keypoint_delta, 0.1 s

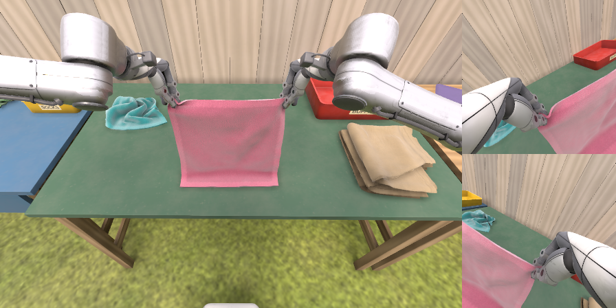R 146 340 482, -25 97 4, -10 -7 99, 0, tips 17 42 135, 26 53 135, 6 54 136, -11 52 132. L -154 339 484, 26 97 4, -11 7 -99, 0, tips 17 -42 135, 25 -54 136, 9 -55 137, -11 -51 132. Base. Head 0 49. Camera 634, 0 75 66, 100 0 0

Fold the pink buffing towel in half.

R500517525501499496501500496t505534483i493481490m500489494r500500500 L500517525499501495499502495t505465483i495519491m497513493 B500500500
